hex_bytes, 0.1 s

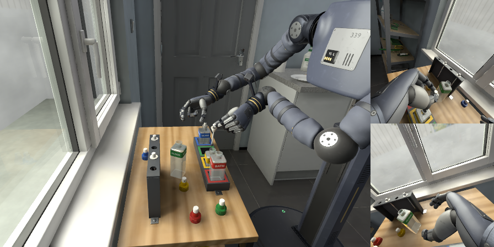R 44 379 828, -20 57 -80, -97 0 24, 63, tips 15 8 125, 24 85 126, 7 86 126, -10 40 66, -22 39 60. L 130 348 709, -79 57 20, 24 0 97, 0, tips 16 -37 124, 16 -59 125, 7 -45 63, -10 -43 56, -22 -42 51. Camera 556, 2 44 90, 100 -3 0

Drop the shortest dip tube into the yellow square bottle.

80080080080080080058E8008008008008008008008008008008008008008008007D77FF80B800800800FE7800800800800800800800800800800800800800800800
